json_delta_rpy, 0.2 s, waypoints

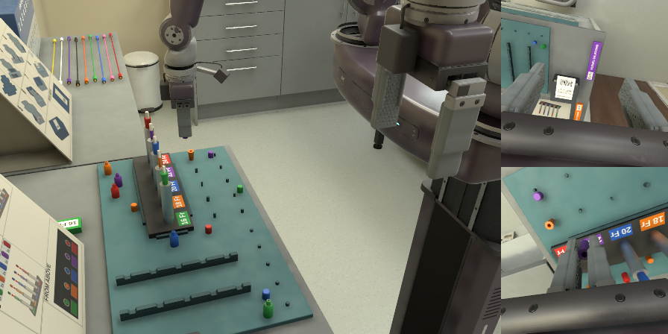R 401 -327 130, 0 0 -100, 18 98 0, 14. L 268 275 406, 0 1 -100, 0 100 1, 94. Base. Camera 556 636 644, -26 -80 -54, -95 30 1

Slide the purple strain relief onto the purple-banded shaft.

{"right": {"position": {"x": 58.0, "y": -0.6, "z": 61.5}, "rotation": {"roll": 0.3, "pitch": 0.3, "yaw": -0.5}, "grip": 0.00}, "left": {"position": {"x": 0.9, "y": -0.3, "z": 0.0}, "rotation": {"roll": -0.4, "pitch": 0.0, "yaw": 0.0}}, "base": {"forward": 0.9, "left": 0.0, "turn_left": 0.0}}
